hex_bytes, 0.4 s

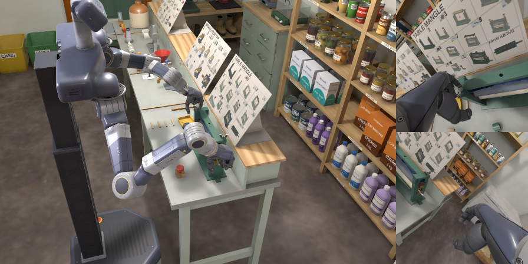R 97 921 985, 0 100 0, 85 0 53, 40, tips 15 20 124, 23 74 125, 6 75 125, -10 40 66, -21 39 59. L 3 995 1481, -1 100 1, -79 0 -62, 36, tips 15 -14 124, 14 -86 125, 7 -44 74, -10 -40 66, -21 -39 59. Base. Camera 1243, 1 61 79, 100 -2 0

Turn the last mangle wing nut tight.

7FB8008028008008009618008008008008008008008008008008008008008008007E78C87FF7F98157BCD578077747F380688C7FE8007FF7CB8008007CD8058007DD800800800
